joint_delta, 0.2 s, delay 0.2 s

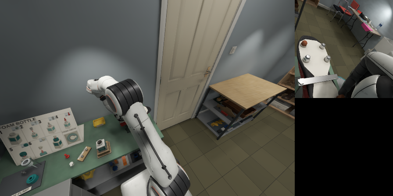R joints -15 34 83 -60 125 113, 557 43 214, -5 -4 -100, -76 -65 7, 0, tips 21 51 176, 23 81 178, 9 61 100, -14 57 89, -30 56 81. Torso joints 559. Base. Camera 18 117 835, 67 -36 -65, -47 -88 0

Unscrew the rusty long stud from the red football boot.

R433368702457206398501t502520493i503480493m500500493r500501493l500502494 B500500500
